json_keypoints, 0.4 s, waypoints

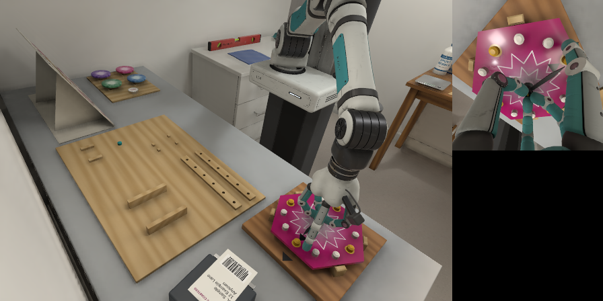R 494 491 874, 0 0 -100, -4 -100 0, 8, tips 0 -12 132, 89 -29 145, 8 10 132, -7 10 132, -89 -29 145. Base. Camera 975 635 1378, -56 -57 -60, -75 65 8
{"arm": {"points": [493.8, 490.8, 994.4, 494.5, 505.2, 874.4, 493.3, 477.0, 874.4], "thumb": [0.0, -11.7, 132.3], "index": [88.9, -28.9, 145.3], "middle": [7.5, 9.8, 132.3], "ring": [-7.1, 10.0, 132.2], "little": [-88.7, -28.7, 145.1]}, "base": [0.0, 0.0, 0.000]}

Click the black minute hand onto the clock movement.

{"arm": {"points": [493.9, 490.8, 998.0, 494.2, 500.9, 878.0, 493.4, 480.9, 878.0], "thumb": [0.0, 3.5, 119.0], "index": [89.6, -28.9, 145.3], "middle": [-1.5, -2.1, 121.2], "ring": [1.0, -2.1, 121.7], "little": [-89.6, -28.8, 145.0]}, "base": [0.0, 0.1, 0.000]}
